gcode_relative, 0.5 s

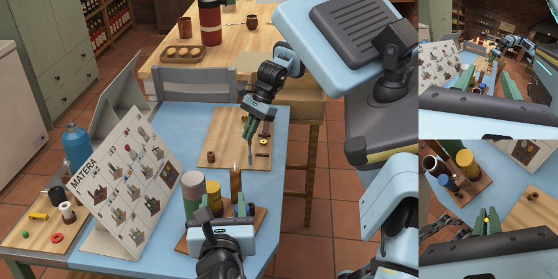R 453 -214 194, 32 39 -87, 78 -63 1, 7. L 407 280 384, 20 -98 -7, -98 -20 5, 57. Base. Camera 254 812 909, 25 -78 -57, -96 -25 -8

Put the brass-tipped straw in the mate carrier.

T1 G91 G1 X-26.7 Y105.1 Z10.3 A0.5 B-0.3 C4.6 S0.3
